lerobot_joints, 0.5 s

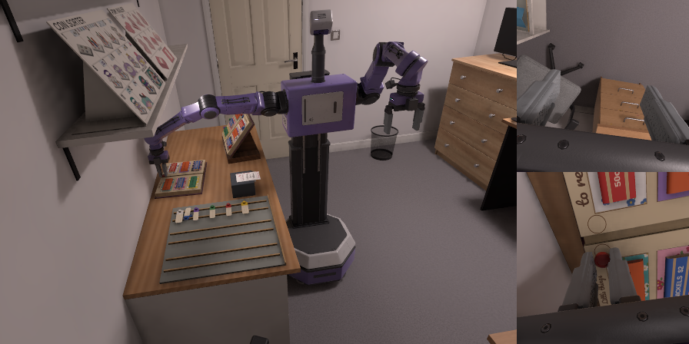R joints 133 72 -76 51 59 -71 -84, 47 -825 57, 0 0 -100, 7 100 0, 18. L joints 144 -4 15 54 30 -109 49, 589 139 410, 0 0 -100, 0 100 0, 94. Torso joints 739. Base. Camera 1563 -453 884, -86 7 -51, 13 99 -8
{"right_j1.pos": 133.0, "right_j2.pos": 72.3, "right_j3.pos": -76.3, "right_j4.pos": 50.7, "right_j5.pos": 59.3, "right_j6.pos": -71.4, "right_j7.pos": -83.5, "right_grip.pos": 19, "left_j1.pos": 143.7, "left_j2.pos": -4.1, "left_j3.pos": 14.6, "left_j4.pos": 54.0, "left_j5.pos": 29.8, "left_j6.pos": -109.3, "left_j7.pos": 49.4, "left_grip.pos": 100, "t1.pos": 739.0, "forward.pos": 0.0, "left.pos": 0.0, "turn_left.pos": 0.0}

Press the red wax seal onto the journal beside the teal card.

{"right_j1.pos": 131.5, "right_j2.pos": 74.6, "right_j3.pos": -72.4, "right_j4.pos": 49.4, "right_j5.pos": 56.3, "right_j6.pos": -69.2, "right_j7.pos": -83.3, "right_grip.pos": 17, "left_j1.pos": 143.7, "left_j2.pos": -4.0, "left_j3.pos": 14.6, "left_j4.pos": 54.0, "left_j5.pos": 29.8, "left_j6.pos": -109.3, "left_j7.pos": 49.4, "left_grip.pos": 100, "t1.pos": 739.0, "forward.pos": 0.0, "left.pos": 0.0, "turn_left.pos": 0.0}
